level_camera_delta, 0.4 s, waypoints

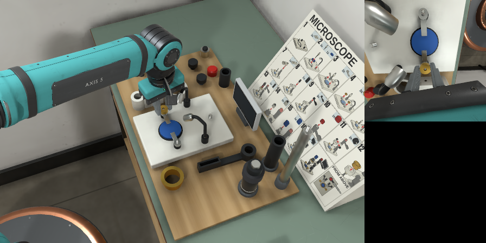R -58 792 601, -1 100 0, -84 -1 -54, 24. Camera 864, -1 82 57, 100 1 0

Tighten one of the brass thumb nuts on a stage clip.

R501500500500615499490
